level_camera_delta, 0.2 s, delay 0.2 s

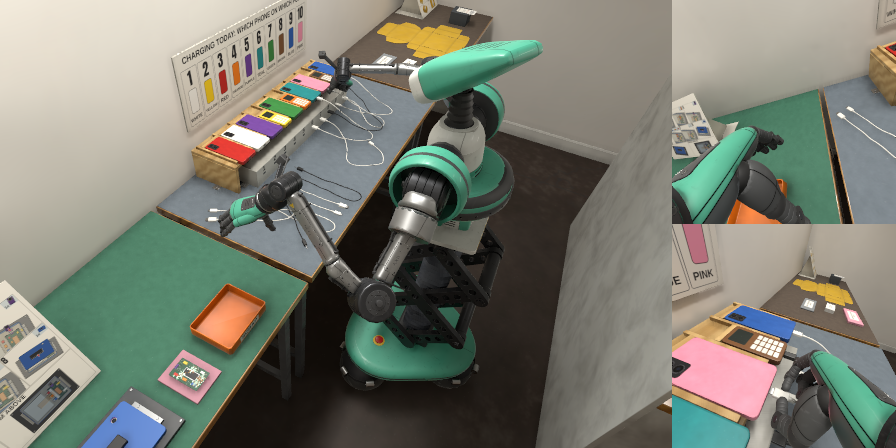R 39 900 1657, -37 91 19, 47 0 89, 2, tips 19 34 106, 20 57 107, 7 45 63, -10 43 56, -22 42 51. L -174 811 769, 1 98 18, 100 0 -4, 96, tips 15 12 123, 21 -106 124, 4 -106 125, -13 -107 122, -28 -104 102. Base. Camera 1014, 5 72 70, 100 -6 0

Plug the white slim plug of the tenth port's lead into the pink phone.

R494500502500503500498t504517490i502485490m500500500r500500500l501499501 L499500500 B500500500
